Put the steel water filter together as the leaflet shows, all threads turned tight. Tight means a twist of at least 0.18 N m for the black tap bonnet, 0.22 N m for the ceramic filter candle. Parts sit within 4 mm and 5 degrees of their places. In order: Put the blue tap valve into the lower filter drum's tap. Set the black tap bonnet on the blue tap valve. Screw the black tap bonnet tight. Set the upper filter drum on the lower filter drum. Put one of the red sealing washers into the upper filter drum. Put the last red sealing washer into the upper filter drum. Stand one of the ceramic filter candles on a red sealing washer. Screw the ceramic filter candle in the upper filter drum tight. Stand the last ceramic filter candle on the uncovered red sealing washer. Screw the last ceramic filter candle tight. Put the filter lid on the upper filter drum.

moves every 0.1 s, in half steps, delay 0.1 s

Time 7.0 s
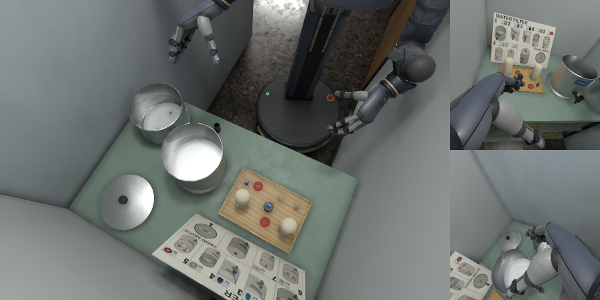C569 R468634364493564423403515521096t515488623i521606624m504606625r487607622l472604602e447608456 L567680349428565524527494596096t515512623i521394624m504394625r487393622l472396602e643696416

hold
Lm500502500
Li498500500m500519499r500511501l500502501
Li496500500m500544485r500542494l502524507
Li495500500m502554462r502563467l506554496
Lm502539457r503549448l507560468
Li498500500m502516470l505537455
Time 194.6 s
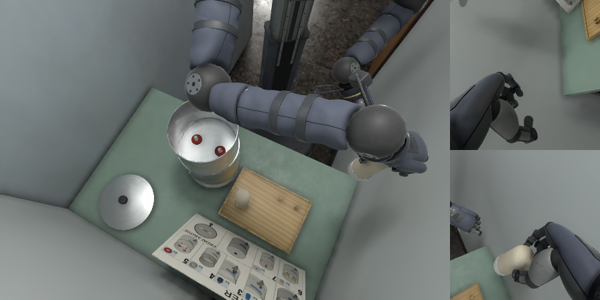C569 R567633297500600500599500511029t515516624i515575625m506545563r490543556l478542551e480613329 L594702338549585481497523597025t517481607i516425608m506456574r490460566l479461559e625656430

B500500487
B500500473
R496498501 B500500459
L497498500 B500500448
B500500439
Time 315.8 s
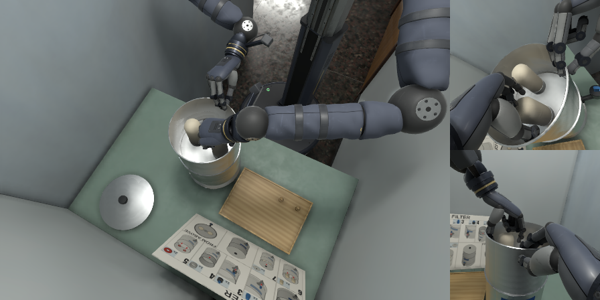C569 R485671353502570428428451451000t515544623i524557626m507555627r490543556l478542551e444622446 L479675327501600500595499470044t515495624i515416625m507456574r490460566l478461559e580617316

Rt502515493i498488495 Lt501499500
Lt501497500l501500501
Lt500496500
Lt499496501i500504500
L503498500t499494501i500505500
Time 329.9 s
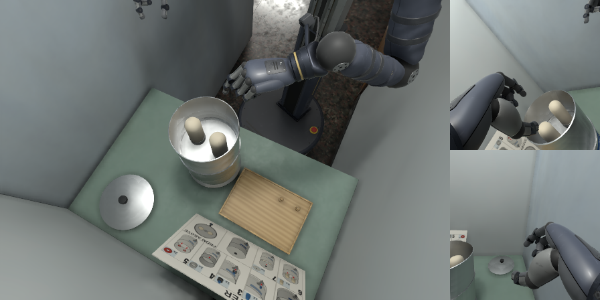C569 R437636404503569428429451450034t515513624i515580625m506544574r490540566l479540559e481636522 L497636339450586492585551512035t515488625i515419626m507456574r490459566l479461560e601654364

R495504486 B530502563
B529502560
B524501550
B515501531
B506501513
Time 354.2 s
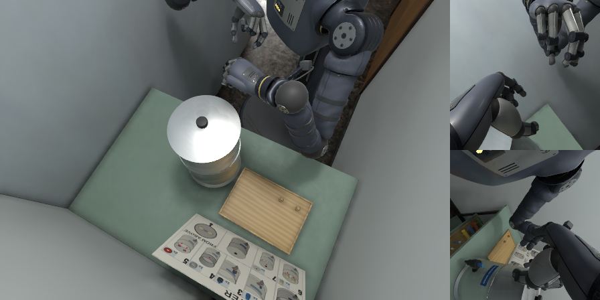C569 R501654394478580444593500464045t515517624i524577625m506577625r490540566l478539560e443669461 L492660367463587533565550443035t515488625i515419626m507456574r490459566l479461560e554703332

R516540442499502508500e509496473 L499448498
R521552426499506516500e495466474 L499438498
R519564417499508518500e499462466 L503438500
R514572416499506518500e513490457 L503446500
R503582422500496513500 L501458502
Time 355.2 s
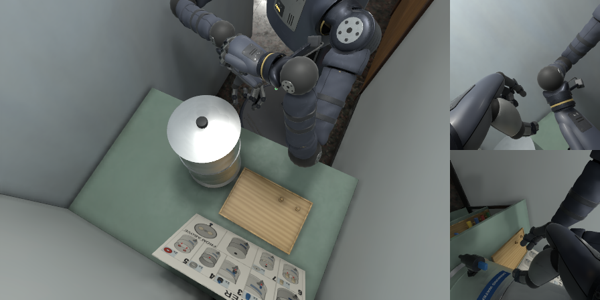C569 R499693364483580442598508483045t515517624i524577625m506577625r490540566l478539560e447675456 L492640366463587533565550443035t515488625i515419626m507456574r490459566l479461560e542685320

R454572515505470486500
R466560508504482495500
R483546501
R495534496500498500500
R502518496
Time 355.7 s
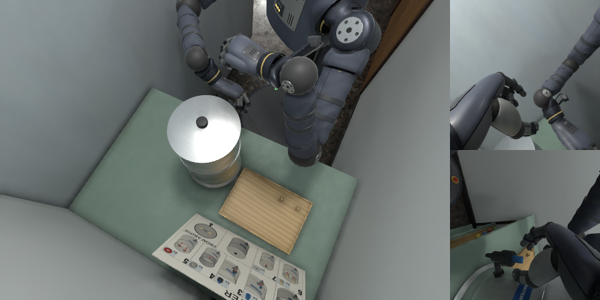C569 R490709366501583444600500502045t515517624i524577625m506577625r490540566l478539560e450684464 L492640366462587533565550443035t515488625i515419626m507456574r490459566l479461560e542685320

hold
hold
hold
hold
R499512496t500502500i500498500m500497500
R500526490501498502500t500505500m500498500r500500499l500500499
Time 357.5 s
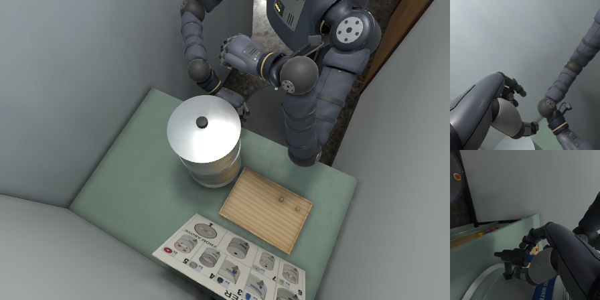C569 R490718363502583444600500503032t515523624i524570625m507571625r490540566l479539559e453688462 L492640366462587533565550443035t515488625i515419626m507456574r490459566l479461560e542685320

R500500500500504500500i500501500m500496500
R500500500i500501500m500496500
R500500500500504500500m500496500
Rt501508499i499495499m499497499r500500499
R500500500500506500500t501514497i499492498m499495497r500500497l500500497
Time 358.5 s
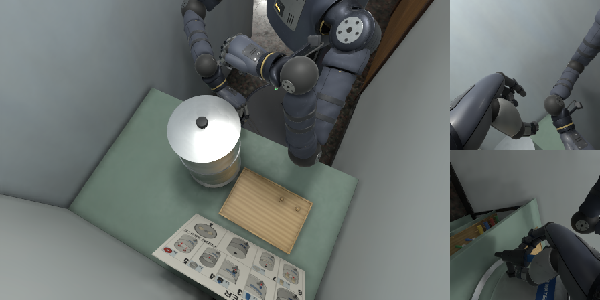C569 R490719363487583446597500476027t513524624i524567625m506566625r491540562l479540556e453690467 L492640366463587533565550443035t515488625i515419626m507456574r490459566l479461560e542685320

R501498502498512501500t506521494i499490497l500500498
Rt507523493i498490497m499491496r499500497l500500498
Rt508523493l500500498
R501498502500504500500m499491497r500501498
R501498502500516500500
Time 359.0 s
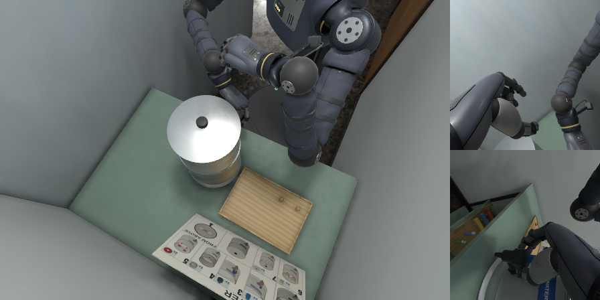C569 R490719363480583448593500463026t512525624i524566625m506565624r490540558l479540553e454692468 L492640366463587533565550443035t515488625i515419626m507456574r490459566l479461560e542685320

R503498500501528502500r500501499l500501499
R504498502501534502500
R503498500498534501500
R503498500498524501500t510523493r500501499
hold
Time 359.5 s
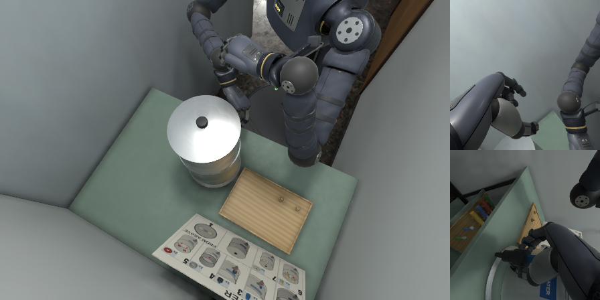C569 R490719363469583454582500443026t510525624i524566624m506565624r490541557l478541551e458696468 L492640366463586533565550443035t515488625i515419626m507456574r490459566l479461560e542685320

hold
Rt509518496i498492498m500493498r500501500
Rt503506499i499497499m500498499r499500500
Rt500499500i500501500m500501500r500499500
Rt500498500i500502500m500502500
Rt500497500i500503500m500503500
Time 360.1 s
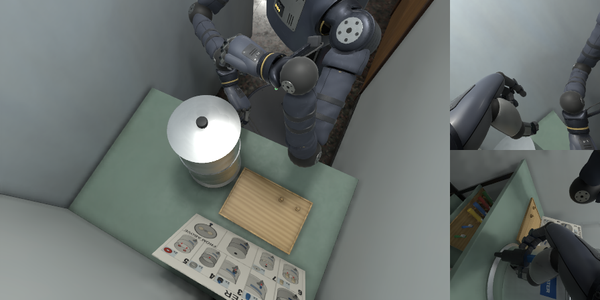C569 R490719362467583455580500440028t510524624i524568625m506566625r490542556l478541551e459697468 L492640366463586533565550443035t515488625i515419626m507456574r490459566l479461560e542685320

Rt500496500i500504500m500504500
Rt502496500i500505500m500506500r500499502l500500503
Rt503497500r500499506l500499503
Rt504499500m500503500l501498506
hold
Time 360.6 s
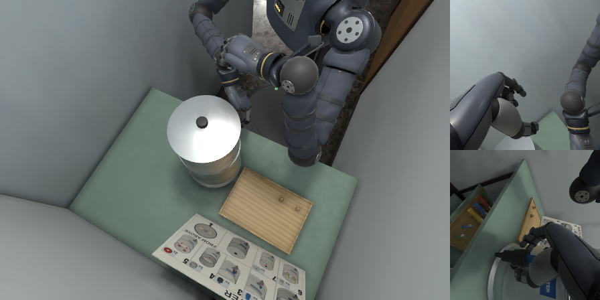C569 R490718363466583456580500440040t512518624i524574625m506573625r490540559l478541553e459697468 L492640366463587533565550443035t515488625i515419626m507456574r490459566l479461560e542685320

Rt502501500r500500502l500500503
Rr500500502l500500502
R501496502r500500502
R506480508i500500501m500501501r500500502
R511462517r500500502l500500501
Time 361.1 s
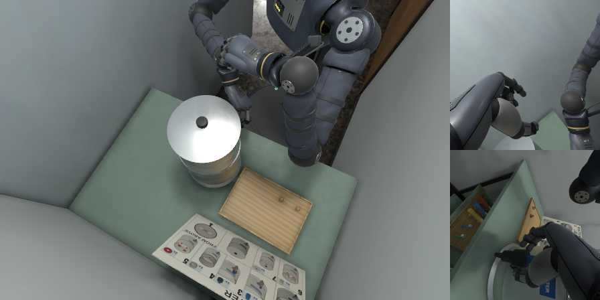C569 R491718363466583456580500440040t515519624i524574625m506574625r490540564l479539559e459697468 L492640366463587533565550443035t515488625i515419626m507456574r490459566l479461560e542685320

R516448523
R518442527
R520440525
R520442525
R516452521
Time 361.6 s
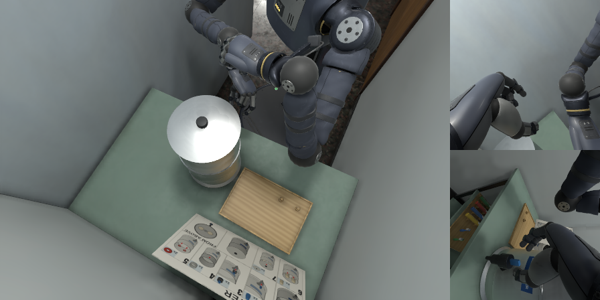C569 R495703369466583455580500440040t515519624i524574626m506575626r490540566l478539560e456694467 L492640366462587533565550443035t515488625i515419626m507456574r490459566l479461560e542685320

R511464514
R506480508
hold
hold
hold
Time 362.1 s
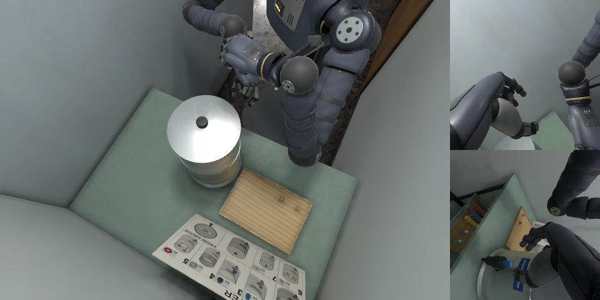C569 R497697372466583456580500440040t515519624i524574626m506575626r490540566l478539560e454691465 L492640366463587533565550443035t515488625i515419626m507456574r490459566l479461560e542685320

hold
hold
hold
hold
hold
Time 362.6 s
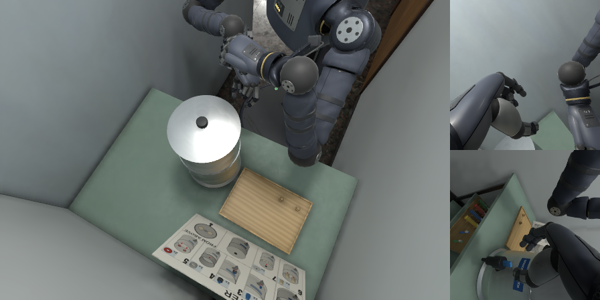C569 R497697372466583456580500440040t515519624i524574626m506575626r490540566l478539560e454691465 L492640366462587533565550443035t515488625i515419626m507456574r490459566l479461560e542685320

hold
hold
hold
hold
hold
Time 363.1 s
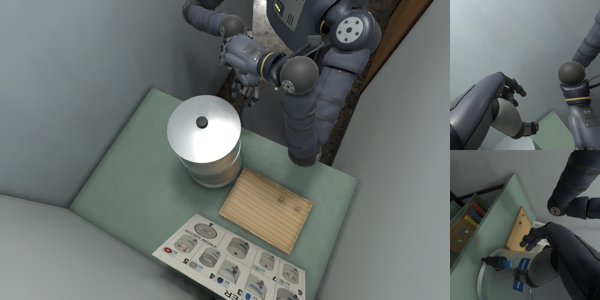C569 R497697372466583456580500440040t515519624i524574626m506575626r490540566l478539560e454691465 L492640366462587533565550443035t515488625i515419626m507456574r490459566l479461560e542685320

done
